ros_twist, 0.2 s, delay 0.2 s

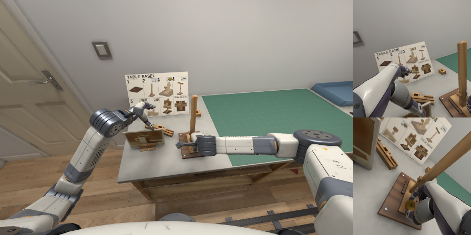R 466 -87 42, 0 0 -100, 100 4 0, 14, tips 15 26 124, 18 65 126, 6 45 62, -10 43 56, -22 42 51. L 519 125 225, 27 -47 -84, -96 -10 -25, 96, tips 15 12 123, 21 -106 124, 4 -106 125, -13 -107 122, -28 -104 102. Base. Camera 131 1 630, 69 1 -72, 2 -100 0

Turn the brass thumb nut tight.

right_twist: {linear: {x: -0.002, y: 0.000, z: 0.000}, angular: {x: 0.00, y: 0.01, z: -0.18}}
right_gripper: {position: 0.000}
right_thumb: {thumb_x: 0.000, thumb_y: 0.000, thumb_z: 0.000}
right_index: {index_x: 0.000, index_y: 0.000, index_z: 0.000}
right_middle: {middle_x: 0.000, middle_y: 0.000, middle_z: 0.000}
right_ring: {ring_x: 0.000, ring_y: 0.000, ring_z: 0.000}
right_little: {little_x: 0.000, little_y: 0.000, little_z: 0.000}
left_twist: {linear: {x: 0.000, y: 0.000, z: 0.000}, angular: {x: 0.00, y: 0.00, z: 0.00}}
left_gripper: {position: 0.096}
left_thumb: {thumb_x: 0.000, thumb_y: 0.000, thumb_z: 0.000}
left_index: {index_x: 0.000, index_y: 0.000, index_z: 0.000}
left_middle: {middle_x: 0.000, middle_y: 0.000, middle_z: 0.000}
left_ring: {ring_x: 0.000, ring_y: 0.000, ring_z: 0.000}
left_little: {little_x: 0.000, little_y: 0.000, little_z: 0.000}
cmd_vel: {linear: {x: 0.000, y: 0.000}, angular: {z: 0.00}}
